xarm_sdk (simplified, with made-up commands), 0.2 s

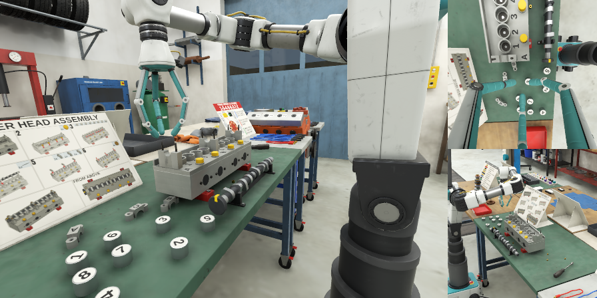R 457 78 1007, 0 0 -100, -87 50 0, 33, tips 0 -23 199, 20 12 200, -20 11 200. Base. Camera 46 444 1083, 53 -82 -23, -84 -54 -4
arm.set_servo_cartesian([457.3, 77.9, 1007.4, -180.0, -0.1, -119.9])
arm.set_gripper_position(163)
arm.move_thumb(0.0, -23.1, 199.4)
arm.move_index(20.2, 12.0, 199.8)
arm.move_middle(-19.9, 11.4, 199.7)
base.move(0.0, 0.0, 0.0)

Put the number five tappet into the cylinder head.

arm.set_servo_cartesian([457.8, 80.3, 1007.0, -179.9, -0.3, -119.9])
arm.set_gripper_position(162)
arm.move_thumb(0.0, -22.5, 199.5)
arm.move_index(20.1, 12.0, 199.9)
arm.move_middle(-19.4, 11.5, 199.3)
base.move(-1.7, 47.3, 0.0)
